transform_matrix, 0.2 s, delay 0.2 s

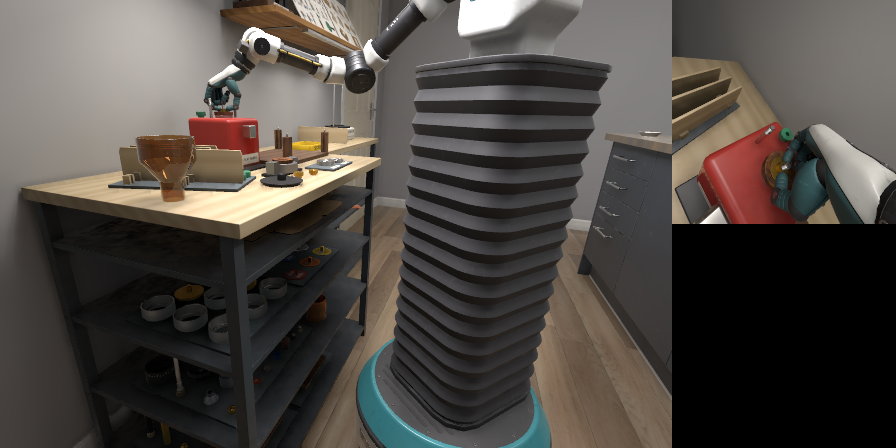R 501 -552 1004, 0 0 -100, 91 -42 0, 6, tips 18 31 106, 19 60 108, 6 43 74, -10 40 66, -21 39 59. Base. Camera 720 560 1025, -46 -83 -32, -88 48 2
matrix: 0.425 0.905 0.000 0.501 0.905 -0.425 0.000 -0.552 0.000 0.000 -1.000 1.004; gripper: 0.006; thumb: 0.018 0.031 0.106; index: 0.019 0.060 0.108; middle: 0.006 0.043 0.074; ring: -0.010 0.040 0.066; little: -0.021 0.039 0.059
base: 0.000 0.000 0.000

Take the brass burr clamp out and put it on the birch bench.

matrix: 0.425 0.905 0.000 0.501 0.905 -0.425 0.000 -0.553 0.000 0.000 -1.000 1.012; gripper: 0.000; thumb: 0.020 0.051 0.096; index: 0.021 0.042 0.096; middle: 0.006 0.043 0.068; ring: -0.010 0.040 0.062; little: -0.020 0.040 0.054
